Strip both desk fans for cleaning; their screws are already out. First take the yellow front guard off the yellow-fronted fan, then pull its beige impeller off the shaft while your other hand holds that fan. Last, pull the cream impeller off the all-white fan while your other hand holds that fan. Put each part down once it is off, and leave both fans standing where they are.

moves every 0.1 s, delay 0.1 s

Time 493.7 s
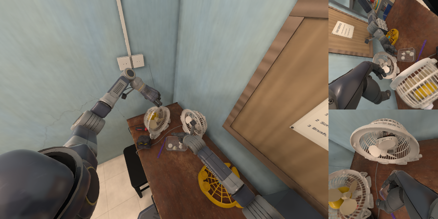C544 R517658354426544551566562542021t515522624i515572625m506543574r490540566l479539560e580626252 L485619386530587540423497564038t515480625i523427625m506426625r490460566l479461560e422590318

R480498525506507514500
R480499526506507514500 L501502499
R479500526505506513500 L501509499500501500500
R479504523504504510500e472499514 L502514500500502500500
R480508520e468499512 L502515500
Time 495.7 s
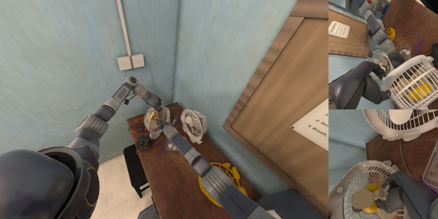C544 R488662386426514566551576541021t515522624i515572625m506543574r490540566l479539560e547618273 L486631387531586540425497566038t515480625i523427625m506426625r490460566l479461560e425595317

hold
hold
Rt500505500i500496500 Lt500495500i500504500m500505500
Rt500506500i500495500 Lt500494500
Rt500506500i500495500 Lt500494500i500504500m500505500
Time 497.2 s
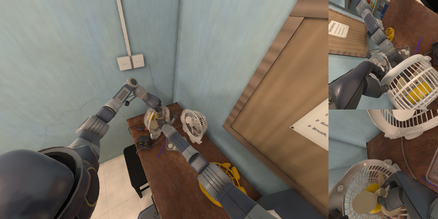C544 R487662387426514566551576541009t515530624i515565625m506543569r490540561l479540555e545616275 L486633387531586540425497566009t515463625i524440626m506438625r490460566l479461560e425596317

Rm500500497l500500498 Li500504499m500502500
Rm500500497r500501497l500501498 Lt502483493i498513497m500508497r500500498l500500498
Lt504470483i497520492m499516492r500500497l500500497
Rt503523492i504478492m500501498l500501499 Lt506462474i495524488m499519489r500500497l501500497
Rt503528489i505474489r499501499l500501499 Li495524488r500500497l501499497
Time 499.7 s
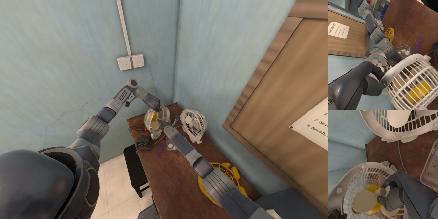C544 R490662384426514566551576541009t516532623i516566625m506546562r490543556l478542551e549620272 L486634387532586540425497567000t514453621i522441625m505442624r490457556l478458550e425596317

R510496491
R511496490
R509498491
hold
hold
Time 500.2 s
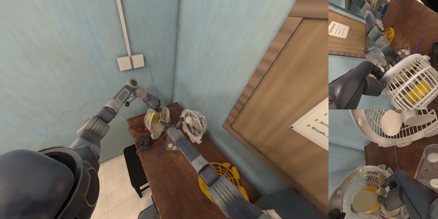C544 R496661379426514566551576541009t516532623i516566625m506546562r490543556l478542551e554625266 L486634387532586540425497567000t514453621i521441625m505442623r490457556l478458550e425596317

hold
Rt505540478i508457476
hold
hold
R501499500
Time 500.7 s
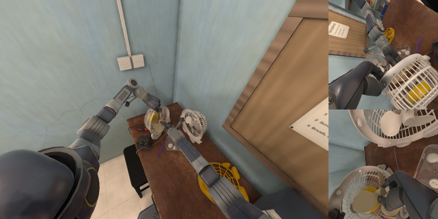C544 R496661379426514566551576541009t515532623i516566625m506546562r490543556l478542551e554625266 L486634387532586540425497567000t514453621i521441625m505442623r490457556l478458550e425596317

hold
hold
hold
R509493491 L498504500t503479489i499515494m501511495
R518488483499499499500 L498503500t500498500i500501500m500501500
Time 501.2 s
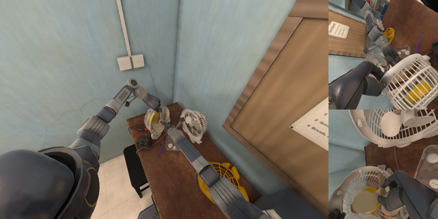C544 R496661379426514566551576541009t515532623i516566625m506546562r490543556l478542551e554625266 L486634387532586540425497567000t514453621i521441625m505442623r490457556l478458550e425596317

R520491478498498495500 L499501499t500501500i500499500m499499500
R517495478497496491500 L500500499t500502500i500497500m499497500
R514498477495495488500 L500498499t500503500i499497500m500497500
R511500477494494487500 L500497499t501511501i500494500m500493501r500501502l500501501
R511502477494494486500 L501497498t501522502i501486500m501484501r500502504l500501503
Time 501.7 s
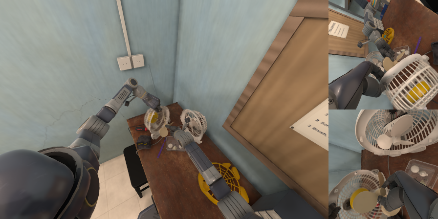C544 R506657366426529560559570539009t515532623i516566625m506546562r490543556l478542551e561630255 L486633387531586539425497566005t514457622i521437626m504438624r490457556l478458551e425596317

R512502477494494485500 Lt501522502i502486500m501483501r500503505l501502506
R512502477494494485500 Lt501516501m501490500r500501506l500501504
R511502477494494485500 Li501498499m501499500
R510502477494493485500 Lr500500504l500500502
R511503478494493485500 L500497499i501501500r500500502
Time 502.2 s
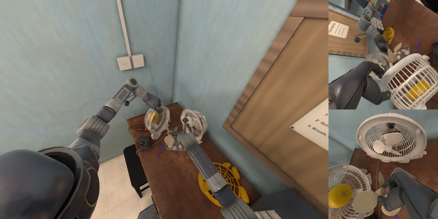C544 R512660354432556547573556540009t515532623i516566625m506546562r490543556l478542551e563632251 L486633387531586540425497566043t515481624i523423625m506422625r490459563l478460556e425596317

R511503478494494486500e505500499 L501486498t500501500r500500502e498491504
R511503478494494486500t507540478e505500499 L502474497l501500502
R510503477494494485500e503500499 L503470496499499500500
R510503477494494485500 L504473495498498499500
R510503478494494486500 L504482495496495497500l500501501
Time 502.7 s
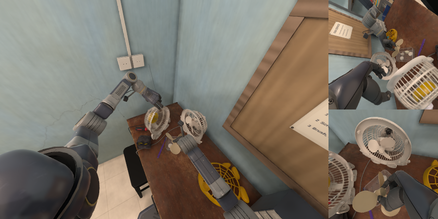C544 R519663341446578531581538544009t516532623i516566625m506546562r490543556l478542551e565632249 L487622386531587539425498566044t515482624i524424626m506423625r490459566l479460559e423592318

R510504478494494486500 L505490494493492495500
R510504478494494485500 L506496493491490493500
R509504478494494485500 L506499492491488493500
R509504478494494485500 L505500492490487493500
R510505478494494485500 L505499492490488493500
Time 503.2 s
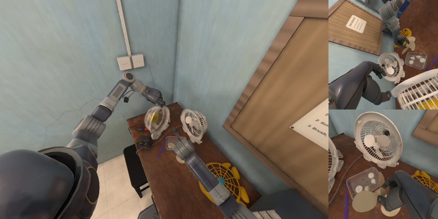C544 R524665330465592518584522549009t516532623i516566625m506546562r490543556l478542551e565633246 L489619383534588533416513552044t515482624i524424626m506423625r490459566l478461560e422595316

R510505478494494485500 L506499492490488493500
R510506478494494486500 L506500493490488493500
R509508478494494486500 L505500493492490494500
R508512480494495487500e502501496 L504500494494492495500e497507493
R506523486496497491500e501501494
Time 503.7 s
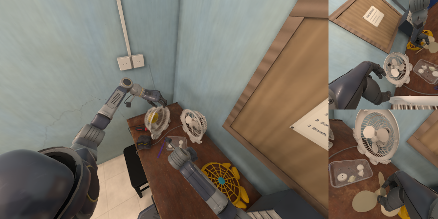C544 R530669318491600504582505558009t516532623i516566625m506546562r490543556l478542551e565634243 L492619380539589524410532528044t515482624i524424626m506423625r490459566l478461560e421602311

R503532493498498496500e499502492 L502499498499499499500
R501530497 L501499499
R501523499
R501517499
R500514498
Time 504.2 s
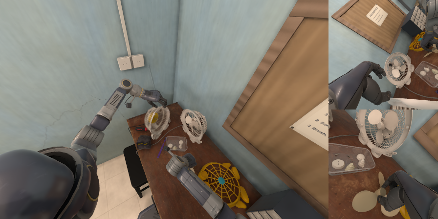C544 R532684314500600499580500560009t516532623i516566625m506546562r490543556l478542551e565635240 L492619379541589523410535524044t515482624i524424626m506423625r490459566l478461560e420603309

R500508499
hold
R500501499500500500500 L501500499
hold
hold
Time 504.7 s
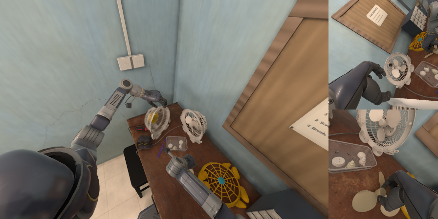C544 R532687314500600500580500560009t516532623i515565625m506546562r490543556l478542551e564635240 L492619379541588523410535524044t515482624i524424626m506423625r490459566l478461560e420603310

hold
Rt502522492i504476491
R501501499t500499500i500499500
Rt500499500i500502500
Rt500499499i500503500
Rt500498499i500504500
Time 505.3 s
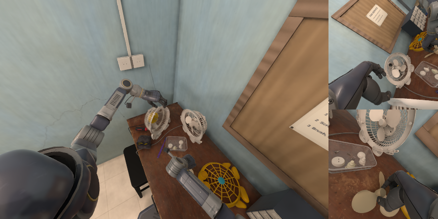C544 R532687314500600500580500560013t516528624i515566625m506546562r490543556l478542551e564635239 L492619379541589523409535524044t515482624i524424626m506423625r490459566l478461560e420603310

Rt500491500i500508500m500499503r500499502l500499501
Rt499490501i500508501m500498507r501497503l501497503
Rt499494501i500504501m500498507r500498506l500499504
R500492499i499499500m500499507r500499504l500499503
R500479499t500501500i500497500m500500505l501499505
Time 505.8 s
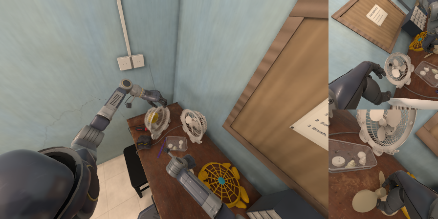C544 R532687314500600500580500560025t516519624i515576626m506543569r490540559l478540553e564635239 L492619379541589523409535524044t515482624i524424626m506423625r490459566l478461560e420603310

R501472499t500501500i500498500r500500502l501499504
R501473499r500500502l501500504
R501480499m500500501r500500502l500500502
Rr500500502
Rr500500502
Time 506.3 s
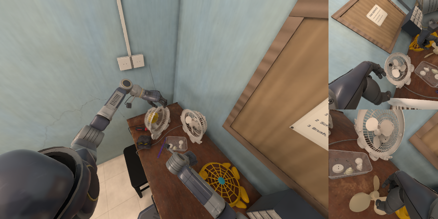C544 R532675314500600500580500560023t515520624i515573626m506543573r490540564l479539559e565635241 L492619379541588523410535524044t515482624i524424626m506423625r490459566l478461560e420603310

Rr500500502
hold
hold
R501499498
hold
hold
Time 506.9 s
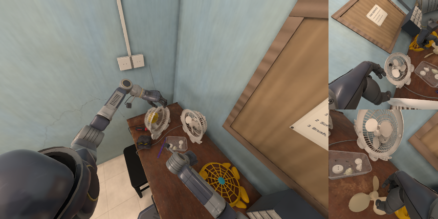C544 R532675314500600500580500560023t515520624i515573626m506543574r490540566l478539560e565635241 L492619379541589523410535524044t515482624i524424626m506423625r490459566l478461560e420603309

hold
Lt500501500i500498500m500501500
Lt500507501i498491501m499509497
Lt500518501i495481501m499525480
Lt500525500i495476499m500531460
Lt500522498i494481497m501519461
Lm501507475
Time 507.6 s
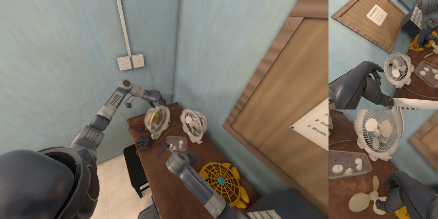C544 R532675314500600500580500560023t515520624i515573626m506543574r490540566l478539560e565635241 L492619379541589523410535524062t515504625i519400626m505454594r490459566l478461560e420603310

Lm501501488
Lm500501494
Lm500500496
Rt500499500i500502500m500500501
Rt499493502i501510502m499501512
Rt499481502i504520502m498513534
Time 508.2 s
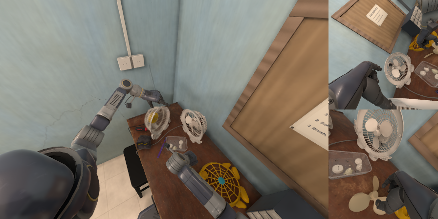C544 R532675314500600500580500560024t515520624i515574626m506543574r490540566l478539560e565635241 L492619379541589523410535524071t515512623i516395624m506456574r490459566l478461560e420603310

Rt500473500i507526499m499543547
Rt501476497i506520497m500557536
Ri505512497m502544515
Rm502525501
hold
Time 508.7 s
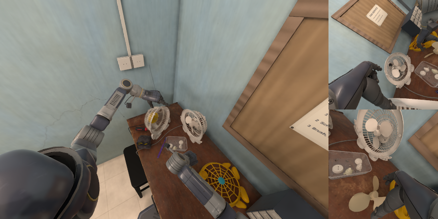C544 R532675314500600500580500560096t515490624i523604625m505596626r490540566l478539560e565635241 L492619379541589523410535524071t515512623i516395624m506456574r490459566l478461560e420603309

Rm500505500
Le497496501
Le490489502
Le486483503
Le486480503
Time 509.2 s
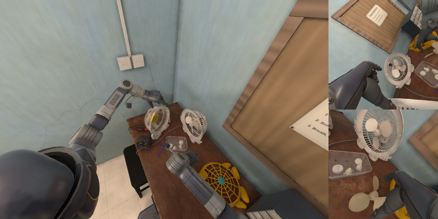C544 R532675314500600500580500560096t516488623i524606624m506606625r490540566l478539560e565635241 L492619379540589523409535524071t515512623i516395624m506456574r490459566l478461560e418601310

Le487479503
Le488479504
Le489479503
R501498499t499504501i500496501m500496500 Lt500491501i499504501e492480503
R501491500t499512501i500488501m500488500 L502497497497496497500t500483501i499511501
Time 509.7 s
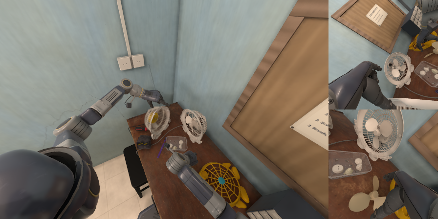C544 R532675314500600500580500560096t516488623i524606624m506606625r490540566l478539560e565635241 L492619379540589523409535524071t515512623i516395624m506456574r490459566l478461560e410589311

R501483501t500513501i500487501 L503496495494492494500t500485501i500512501
R500479502501500500500t500513500i500489500m500489500e504497513 L504495493492490492500t500487500i500513500e493508491
R500479503501501500500t500512500i500489500m500488500e504496514 L504494494491489491500t500486500i500513500e493508490
R501478507502501500500t500513500i500489500m500488500e503494517 L504494493490489490500t500486500i500513500e494511488
R501477512502501500500t500514500i500489500m500488500 L504495493490488490500t500487500i500513500
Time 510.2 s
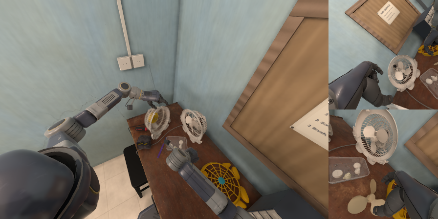C544 R532666315500600501580499560069t515505624i524588626m506590626r490540566l478539560e566633245 L494617377547586519412547506040t515490624i515413625m506456574r490459566l478461560e406590307

R501477514503501501500t500511500i500489500m500488500 L505497493490488491500i500512500
R502477514503501501500t501510499i499495500m500494499r500500499l500500499 L505497494490489491500t501491499i501511499m500500499r500500499l501499499
R502477514503502500500t500499500i500497500m500497500r501500500l501500500 L505499493491489491500t500501500i500502500m500500501r500501500l501500500
R502477515503502500500t500505499i500495499m500495499r500500499 L506501493491488491500t500494499i500508499m500501500
R502477515503501500500t501521495i499486497m500487497r500500498l500501498 L507502494490488491500t502479494i503523494m500500498r500500498l500500498
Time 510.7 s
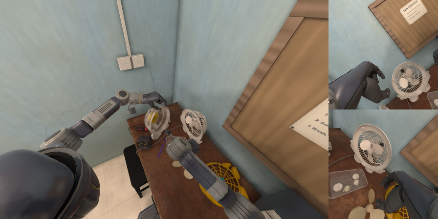C544 R533654323500600506581497558039t516521624i523575626m506575625r490540566l479539559e566629255 L497616374559580515424560477017t515475624i516430625m506456574r490460565l479461559e403597300

R502478516503501500500t500506499i500496499m500497499r499500500l500501500 L507503494490488491500t500494499i500505499m500500499r500499500l500499500e498510488
R503478516503501500500t500493501i500504501m500504501r500500501l500500501 L507505493491488491500t499508502i498491502m500500501r500500501l500500501e498510487
R504478516503502501500t499487503 L508506493491489491500i498485503m500500502e500512487
R503479516503502501500 L509507493490489490500e501512489
R504479517504501500500 L509508494490488490500i500498500e502511489
